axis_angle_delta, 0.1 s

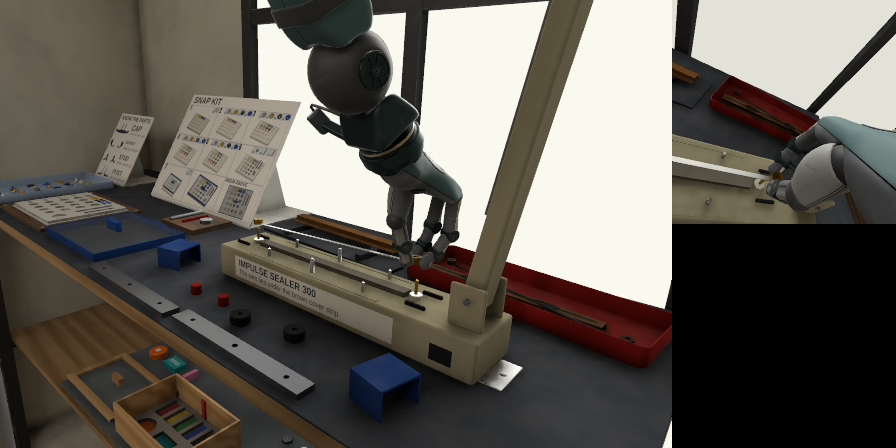R -64 -545 116, 12 -5 -99, -42 -91 0, 5, tips 15 36 124, 24 56 126, 6 55 125. Base. Camera -344 -80 310, 63 -72 -28, -75 -66 3

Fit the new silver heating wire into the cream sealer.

position: 0.0 -0.6 -0.2; rotation: -0.27 0.67 -0.69 0.1; gripper: 0.0; thumb: 0.1 1.7 -0.6; index: -0.2 -1.0 -0.4; middle: 0.0 -0.6 -0.3
